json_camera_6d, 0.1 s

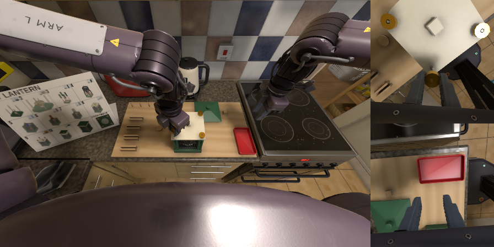R 297 -42 507, 0 54 84, 0 84 -54, 34. L -42 23 458, 0 54 84, 71 60 -38, 22. Base. Head 0 57. Camera 629, 0 -54 -84
{"right": {"position": [0.297, -0.042, 0.507], "rotation": [1.000, -0.002, 0.002, 0.003, 0.842, -0.540], "gripper": 0.034}, "left": {"position": [-0.042, 0.023, 0.458], "rotation": [0.709, -0.595, 0.379, 0.705, 0.600, -0.378], "gripper": 0.022}, "base": [0.000, 0.000, 0.000], "head": [0.001, 0.999]}

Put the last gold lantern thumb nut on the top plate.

{"right": {"position": [0.297, -0.042, 0.507], "rotation": [1.000, -0.002, 0.002, 0.003, 0.841, -0.540], "gripper": 0.034}, "left": {"position": [-0.042, 0.032, 0.473], "rotation": [0.709, -0.595, 0.379, 0.705, 0.599, -0.379], "gripper": 0.018}, "base": [0.000, 0.000, 0.000], "head": [0.004, 0.998]}
